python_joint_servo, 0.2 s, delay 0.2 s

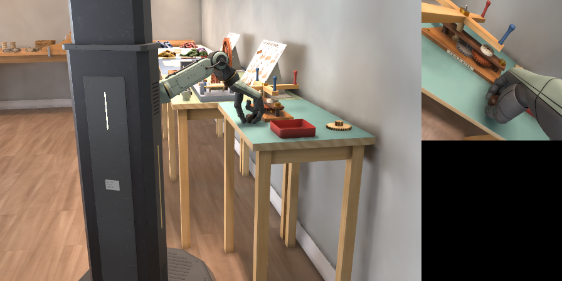R joints 49 -11 125 -10 -78 16, 335 -320 818, 0 0 -100, 40 -91 0, 15, tips 19 41 147, 31 73 149, 7 78 149, -14 51 67. Torso joints 639. Base. Camera -1243 -601 1216, 92 25 -29, 26 -97 -1
arm.servo_j([0.856, -0.194, 2.176, -0.181, -1.363, 0.280])
arm.gripper.move(0.015)
arm.move_thumb(0.019, 0.041, 0.147)
arm.move_index(0.031, 0.073, 0.149)
arm.move_middle(0.007, 0.078, 0.149)
arm.move_ring(-0.014, 0.051, 0.067)
torso.move(0.639)
base.move(0.000, 0.000, 0.000)

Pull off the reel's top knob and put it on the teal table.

arm.servo_j([0.856, -0.191, 2.187, -0.181, -1.376, 0.277])
arm.gripper.move(0.045)
arm.move_thumb(0.020, 0.025, 0.148)
arm.move_index(0.031, 0.088, 0.149)
arm.move_middle(0.008, 0.091, 0.149)
arm.move_ring(-0.013, 0.048, 0.076)
